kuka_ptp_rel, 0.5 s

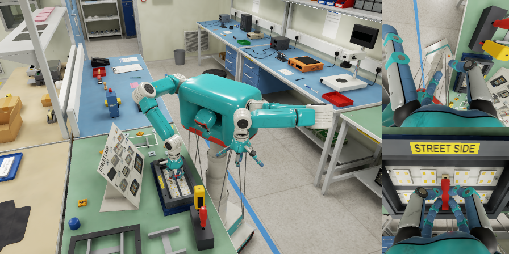R joints 107 15 -114 95 -74 48 77, 367 4 81, 0 -1 -100, -97 -24 0, 17, tips 0 -15 122, 16 0 122, 0 16 122, -16 0 122. L joints 109 98 -92 134 -66 86 75, 301 338 310, -1 0 -100, 94 34 -1, 22, tips 0 18 123, 95 0 110, 0 -18 124, -96 0 108. Torso joints 529. Base. Camera 1118 822 1071, -62 -58 -53, -67 74 -3

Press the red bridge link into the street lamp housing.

R: PTP_REL {A1 -1.92, A2 -1.82, A3 -1.27, A4 -1.61, A5 -1.52, A6 -1.25, A7 0.45}
R: GRIP(2.8)
R: SET_middle({middle_x 1.0, middle_y -1.0, middle_z -1.4})
L: GRIP(22.4)
